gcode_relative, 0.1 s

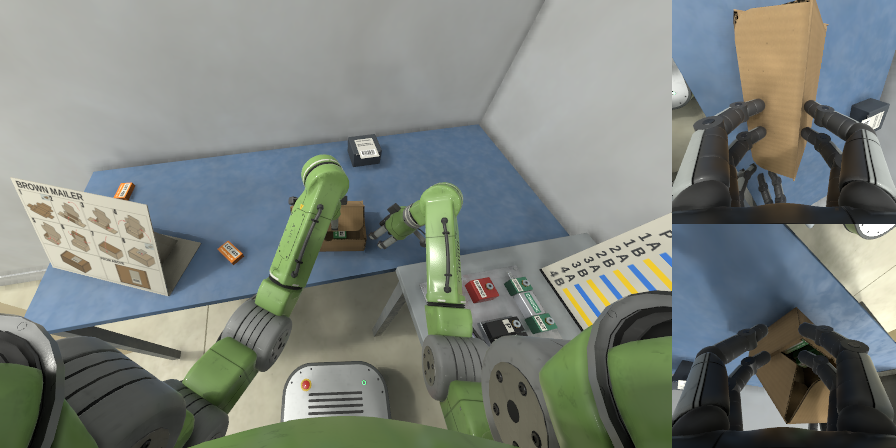R 502 -155 118, 27 32 -91, -74 68 2, 33, tips 19 -25 146, 18 24 147, -18 25 146, -18 -25 147. L 537 6 180, 38 -1 -92, 92 -2 38, 43, tips 18 29 146, 18 -29 146, -18 -29 147, -18 29 147. Base. Head -2 56. Camera 102 -3 767, 56 -2 -83, -3 -100 0

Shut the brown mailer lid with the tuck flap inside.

T1 G91 G1 X1.9 Y-10.1 Z3.2 A1.5 B2.3 C-2.4 S33.1
T2 G91 G1 X4.4 Y-0.2 Z-8.4 A0.0 B2.1 C0.0 S42.7
